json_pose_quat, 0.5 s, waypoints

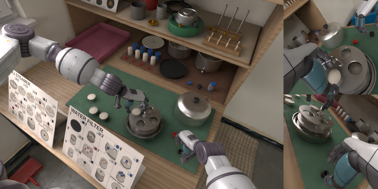R 620 -299 72, -1 1 -100, 69 72 0, 38, tips 21 29 153, 34 87 154, 9 87 155. L 637 9 144, 0 1 -100, -84 55 0, 56, tips 22 -18 154, 34 -95 155, 9 -95 154. Base. Camera 201 -303 926, 53 34 -77, 58 -82 3
{"right": {"position": [0.620, -0.299, 0.072], "rotation": [0.004, -0.374, -0.928, -0.002], "gripper": 0.038, "thumb": [0.021, 0.029, 0.153], "index": [0.034, 0.087, 0.154], "middle": [0.009, 0.087, 0.155]}, "left": {"position": [0.637, 0.009, 0.144], "rotation": [0.004, -0.476, 0.879, 0.002], "gripper": 0.056, "thumb": [0.022, -0.018, 0.154], "index": [0.034, -0.095, 0.155], "middle": [0.009, -0.095, 0.154]}, "base": [0.000, 0.000, 0.000]}

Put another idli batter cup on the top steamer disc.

{"right": {"position": [0.620, -0.299, 0.073], "gripper": 0.039, "thumb": [0.021, 0.028, 0.153], "middle": [0.009, 0.088, 0.155]}, "left": {"position": [0.616, 0.194, 0.127], "rotation": [0.004, -0.281, 0.960, 0.004], "gripper": 0.070, "thumb": [0.022, -0.013, 0.154], "index": [0.034, -0.102, 0.154], "middle": [0.009, -0.103, 0.154]}}
